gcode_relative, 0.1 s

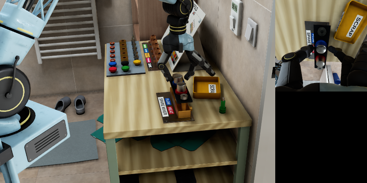R 707 -165 118, 1 0 -100, 63 -77 0, 46, tips 0 -36 176, 30 125 157, 0 34 178, -30 125 157. Camera -374 -780 724, 70 53 -47, 58 -82 -6

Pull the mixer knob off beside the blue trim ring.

G91 G1 X0.7 Y0.1 Z-0.1 A0.0 B0.0 C0.3 S42.0
M100 (thumb) 0.0 2.3 0.0
M100 (middle) 0.0 -3.3 -0.2
